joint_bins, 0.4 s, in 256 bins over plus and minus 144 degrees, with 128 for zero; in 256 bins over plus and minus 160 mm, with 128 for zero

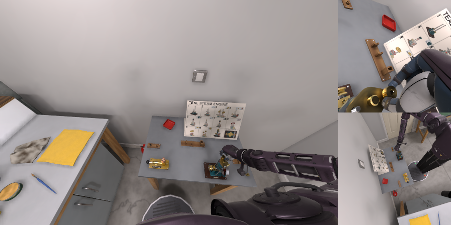R joints 14 89 -73 111 158 11 -86, 305 -355 194, 0 0 -100, 94 35 0, 6, tips 11 26 104, 13 52 105, 5 37 54, -8 34 49, -18 34 44. Torso joints 870. Base. Camera 127 -17 829, 65 -11 -75, -17 -99 0

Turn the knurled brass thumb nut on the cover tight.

133 127 127 120 116 107 124 32 126 119 130 127 136 130 128 128 129 128 128 129 128 128 129 128 128 128 128
